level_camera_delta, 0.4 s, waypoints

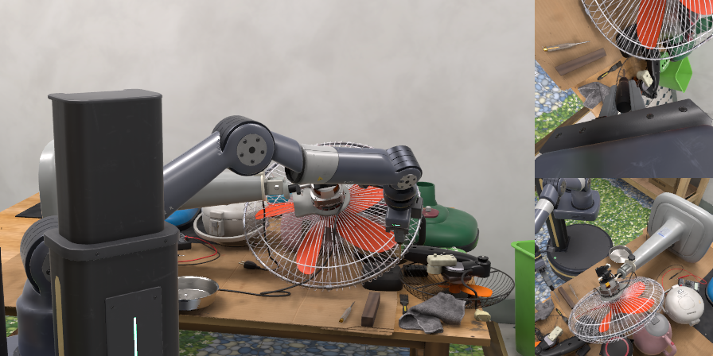R 295 479 1594, 14 77 62, 23 -64 74, 21. Camera 683, 0 22 98, 100 -1 0

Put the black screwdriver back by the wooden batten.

R502540516518560557480
